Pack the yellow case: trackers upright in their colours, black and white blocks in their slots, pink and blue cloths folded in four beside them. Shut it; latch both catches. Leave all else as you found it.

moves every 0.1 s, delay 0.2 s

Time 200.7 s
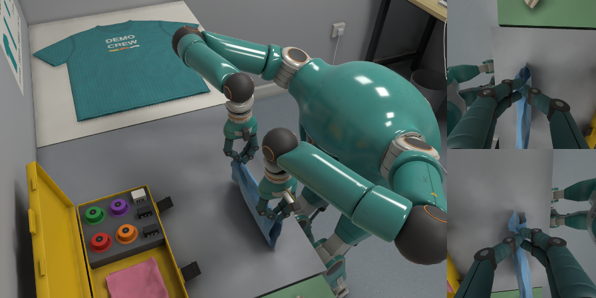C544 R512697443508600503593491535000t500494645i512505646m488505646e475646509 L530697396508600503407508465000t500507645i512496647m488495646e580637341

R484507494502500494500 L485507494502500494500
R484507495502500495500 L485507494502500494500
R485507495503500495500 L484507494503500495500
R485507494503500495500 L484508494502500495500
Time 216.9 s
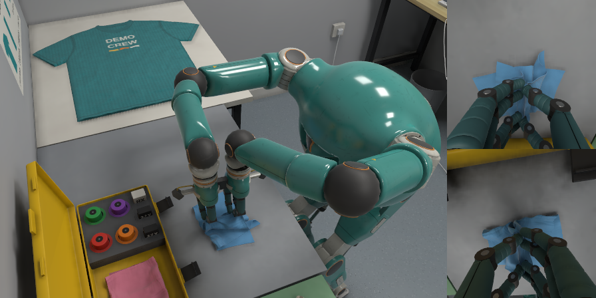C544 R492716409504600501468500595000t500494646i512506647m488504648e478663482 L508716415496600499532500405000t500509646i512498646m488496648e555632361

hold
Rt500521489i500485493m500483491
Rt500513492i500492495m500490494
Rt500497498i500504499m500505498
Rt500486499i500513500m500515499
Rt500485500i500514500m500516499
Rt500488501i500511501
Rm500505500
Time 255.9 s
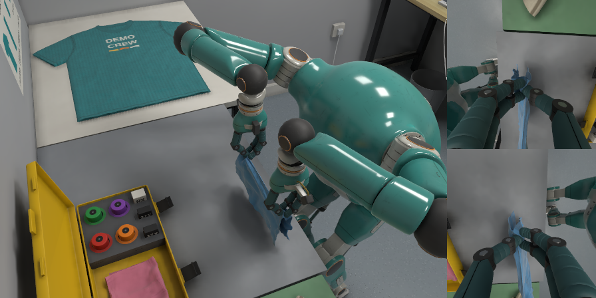C544 R518691444500600500593500536000t500493645i512504646m488503646e477640506 L536691396500600500407500464000t500510645i512498646m488500646e588632341

hold
hold
hold
hold
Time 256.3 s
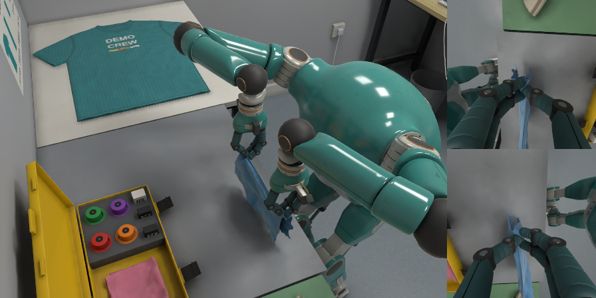C544 R518691444500600500593500536000t500493645i512504646m488503646e477640506 L536691396500600500407500464000t500510645i512498646m488500646e588632341

hold
hold
hold
hold
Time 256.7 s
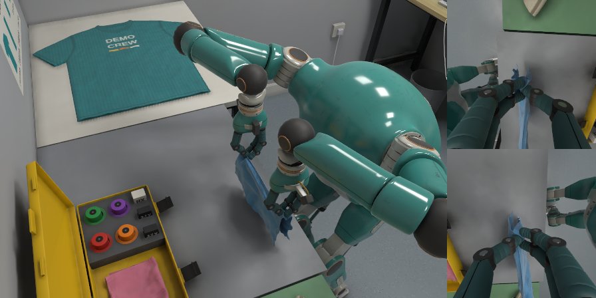C544 R518691444500600500593500536000t500493645i512504646m488503646e477640506 L536691396500600500407500464000t500510645i512498646m488500646e588632341

hold
hold
hold
hold
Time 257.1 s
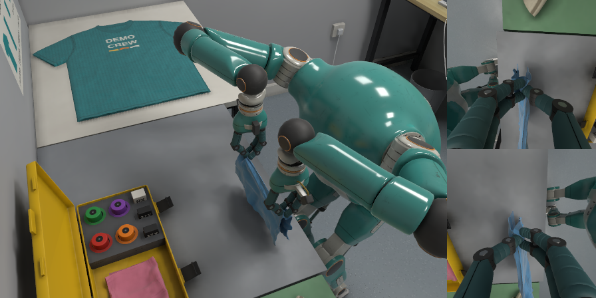C544 R518691444500600500593500536000t500493645i512504646m488503646e477640506 L536691396500600500407500464000t500510645i512498646m488500646e588632341

hold
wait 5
R500501500 L500501500
R500503500 L500503500
R499506499 L498505499
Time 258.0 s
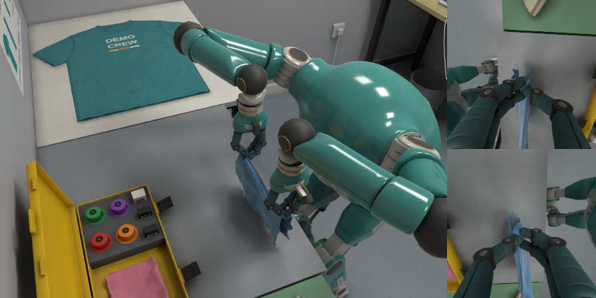C544 R518691444500600500593500536000t500493645i512504646m488503646e477640506 L536691396500600500407500464000t500510645i512498646m488500646e588632341

R497507499 L496507498501500499500
R494508498501500498500 L494508497501500498500
R491509497502500496500 L491509496501500497500
R488509496502500495500 L488509495502500495500
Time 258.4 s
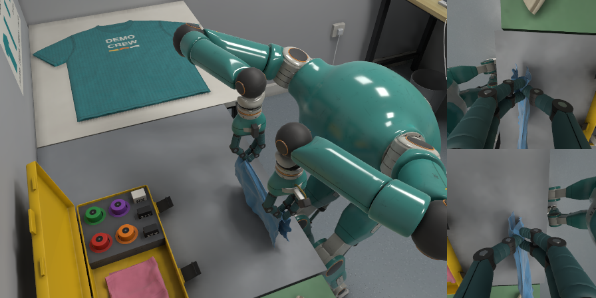C544 R517694443501600501593498536000t500493645i512504646m488503646e477642506 L535694395502600501407502464000t500510645i512498646m488500646e586634341

R485508495502500494500 L486508495502500494500
R484507494502500494500 L485507494502500494500
R484507494502501494500 L485507494502500494500
R484507494502500494500 L485507494502500494500e485503505
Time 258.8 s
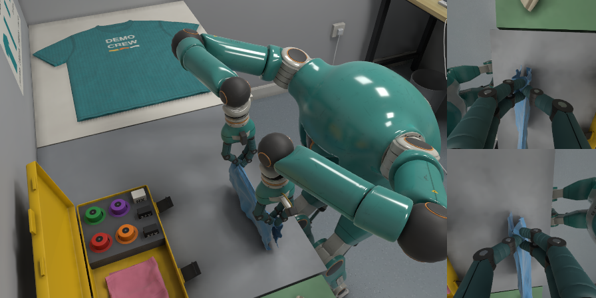C544 R511697441510599504593489536000t500493645i512504646m488503646e475647507 L529698393510599504407511464000t500510645i512498646m488500646e580636342

R484508494502500495500 L484507494503500494500
R484508495502500495500 L484507494503500494500
R484508494503500494500 L485508493502500494500
R485508494503500494500 L485507493502500495500
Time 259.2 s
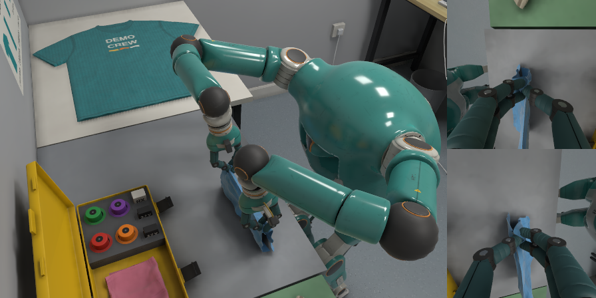C544 R505701438519598507591480535000t500493645i512504646m488503646e474652507 L522701391520598508409521465000t500510645i512498646m488500646e573639344

R485508495502500495500 L485508494502500495500
R485509495502500494500 L486509494502500494500
R486510495502500494500 L486510494502500493500
R486511495503500494500 L486511494503500493500
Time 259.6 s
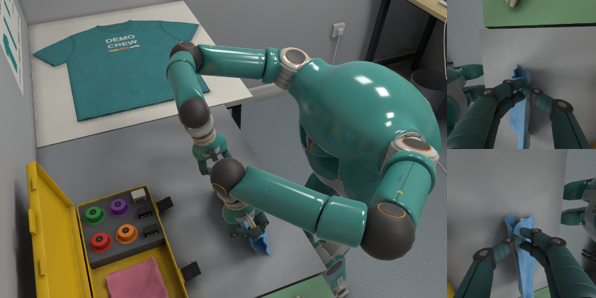C544 R498704436528595511589470534000t500493645i512504646m488503646e473656504 L516704388528595511411530466000t500510645i512498646m488500646e566642347

R487512496503500493500 L487512495503500493500
R487513496503500493500 L488512495502500494500
R487513496502500494500 L489513495502500494500
R489513496502500495500 L489513495502500494500
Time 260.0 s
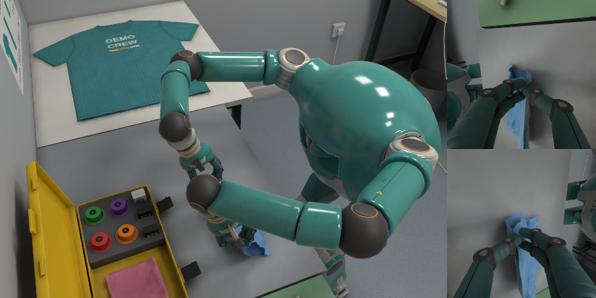C544 R493709434538591515585459533000t500493645i512504646m488503646e473661500 L510709386538591515415541468000t500510645i512498645m488500646e558648351

R489513496502500496500 L489514495502500495500
R489514496501500497500 L490513495501500497500
R490514497501500498500 L491514496500500498500
R492512498501500499500 L492512496500500499500
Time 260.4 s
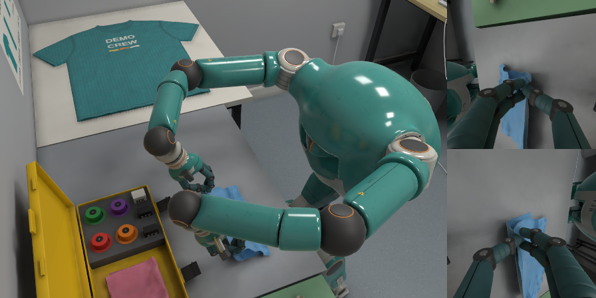C544 R488715432545588517582452532000t500493645i512504646m488503646e473666496 L506715384545588518418548469000t500510645i512498645m488500646e551654355

R493511498501500499500 L493511497500500499500
R494508499 L495508498
R496505499 L497505498
L498502499500500500500
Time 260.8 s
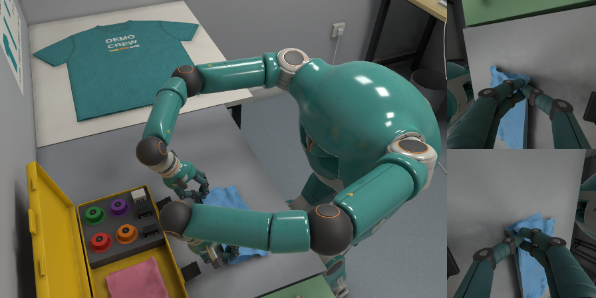C544 R485720431547586518581450531000t500493645i512504646m488503646e474669494 L503720383547587518419550469000t500510645i512498645m488500646e548657358

hold
hold
hold
Rt500516491i500489494m500489494 L500499499500500501500t500485492i500509495m500511494
R500500500499500502500t500503496i500500498m500501498 L500499499499500502500t500496497i500498499m500498498
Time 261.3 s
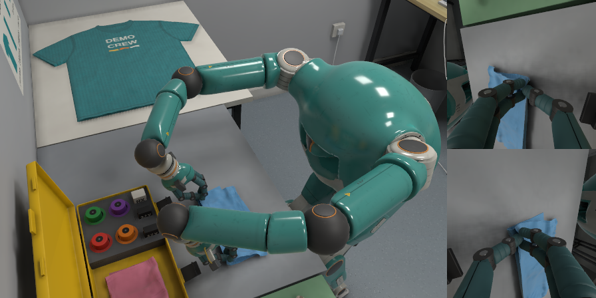C544 R485720431547587518581450531000t500493645i512504646m488503646e474669494 L502721383547587518419550469000t500510645i512498645m488500646e548658358

R500499500498500504500t500489499i500513500m500515500 L500499500498500503500t500509500i500485501m500483501
R499498501498500505500t500484501i500517501m500519501 L500499500498500505500t500513501i500480501m500480501
R499498500498500506500t500484501i500517501m500518501 L499498499498500506500t500514501i500482501m500480501
R499499499498500506500t500491501i500509501m500509501 L499498500498500507500t500507501i500490501m500489501
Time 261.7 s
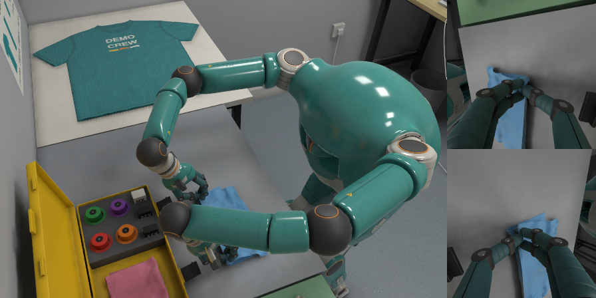C544 R484720431543589517583454532004t500488644i512510646m488510645e474668495 L502720383544588516417547468005t500513644i512491646m488492646e549656356

R500499499498500506500t500497500 L499499500498500506500i500497500m500496500e509489495
R500499499498500505500e500492506 L500499500498500505500
R500499500498500504500 L500499500498500504500
L500499500499500503500
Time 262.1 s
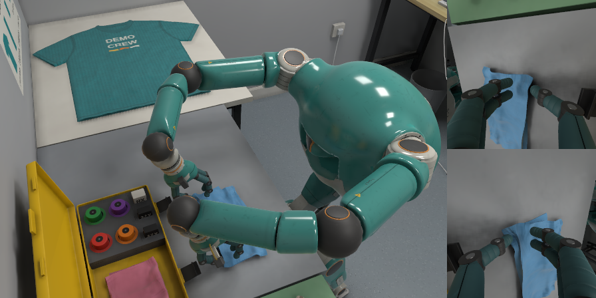C544 R484720430535593514587462533029t500476645i512522647m488522647e473665497 L501720382535593514413538467028t500523645i512478646m488478647e553652354

R500501500500500501500 L500501500
hold
R500499500
hold
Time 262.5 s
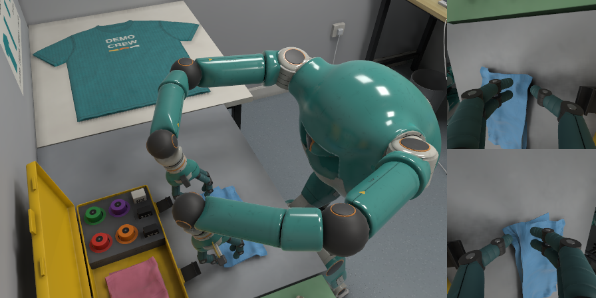C544 R484720430532594513588466534029t500477645i512522647m488522647e473664498 L501720382532594512412534467028t500523646i512478646m488478646e554651353

Rt500496501i500504500m500504500 Lt500504500i500495500m500495500
R500498500499500501500t500491501i500509500m500509500 L501498500499500501500t500509500i500491500m500491500
R501495501499500503500t500492500 L501495501499500503500
R503491501498500505500 L502491501498500505500
R504488501497500506500 L504488501497500506500
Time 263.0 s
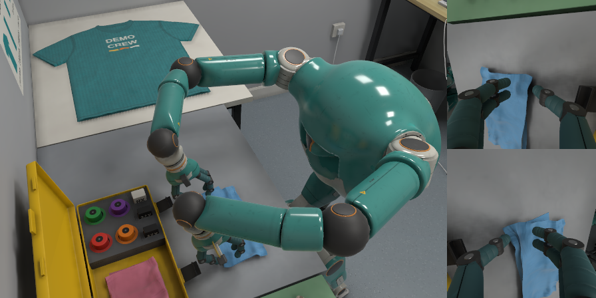C544 R484718430530595512588468534042t500470646i512529647m488529647e473663499 L501719383530595512411532466042t500530646i512471646m488471647e554650353

R503486500497499507500 L506486503497499507500m500499500
R503485500497497508500 L507486505497497508500
R503487498497494507500 L509487506497494508500
R502491496496491506500 L510490508497491506500
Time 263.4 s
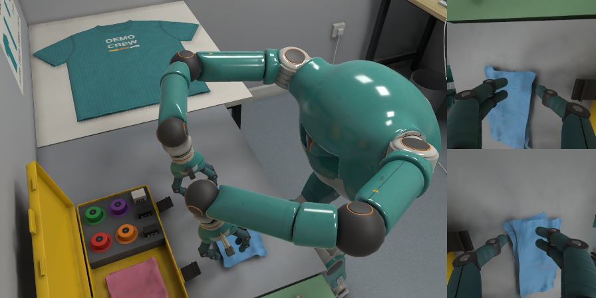C544 R485713431519598508590479537046t500468645i512531647m488531647e473659501 L504713384519598507409521463045t500532646i512470646m488469647e561645349

R501494493496488506500 L511494511496488505500
R499496492497486505500 L513497513497486504500
R499497492497485504500 L514497513497485504500
R499497492497485504500 L514498513497484504500
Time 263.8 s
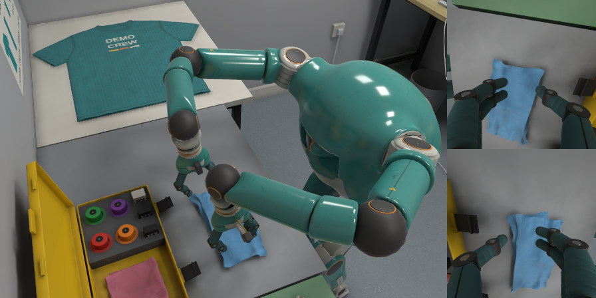C544 R485710428510599505584489553046t500468645i512531647m488531647e474656500 L508710388510599505416511447046t500532646i512470646m488469647e566641347

R499498492497485504500 L513497513497484504500
R500498492497484504500 L513498513497485504500
R500498491498484504500 L511499513498485503500
R501499491498485503500 L509499513499484502500
